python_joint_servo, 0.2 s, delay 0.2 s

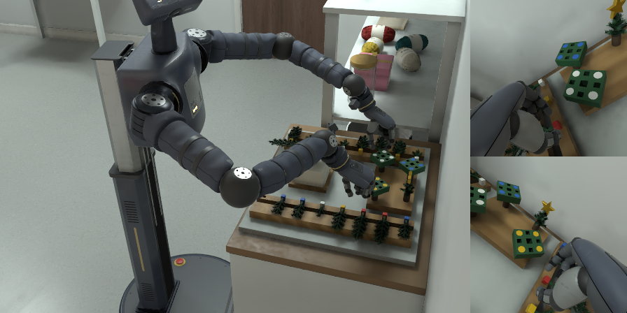R joints 76 38 -87 96 47 -62 70, 616 -117 102, 0 13 -99, 100 0 0, 16, tips 15 25 124, 15 69 126, 7 43 74, -10 40 66, -21 39 60. L joints 76 37 -88 76 64 -46 41, 683 172 79, -2 -14 -99, -99 15 0, 15, tips 15 -26 124, 15 -68 125, 6 -44 75, -10 -40 66, -22 -39 59. Torso joints 727. Base. Camera 559 -1404 1100, -19 81 -56, 98 19 -5
right.servo_j([1.328, 0.659, -1.525, 1.680, 0.827, -1.085, 1.227])
right.gripper.move(0.016)
right.move_thumb(0.015, 0.025, 0.124)
right.move_index(0.015, 0.069, 0.126)
right.move_middle(0.007, 0.043, 0.074)
right.move_ring(-0.010, 0.040, 0.066)
right.move_little(-0.021, 0.039, 0.060)
left.servo_j([1.325, 0.648, -1.534, 1.323, 1.114, -0.808, 0.714])
left.gripper.move(0.015)
left.move_thumb(0.015, -0.026, 0.124)
left.move_index(0.015, -0.068, 0.125)
left.move_middle(0.006, -0.044, 0.075)
left.move_ring(-0.010, -0.040, 0.066)
left.move_little(-0.022, -0.039, 0.059)
torso.move(0.727)
base.move(0.000, 0.000, 0.000)

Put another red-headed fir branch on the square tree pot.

right.servo_j([1.284, 0.633, -1.526, 1.605, 0.740, -1.111, 1.357])
right.gripper.move(0.015)
right.move_index(0.015, 0.068, 0.126)
right.move_little(-0.021, 0.039, 0.059)
left.servo_j([1.324, 0.648, -1.534, 1.324, 1.113, -0.808, 0.715])
left.gripper.move(0.016)
left.move_thumb(0.015, -0.025, 0.125)
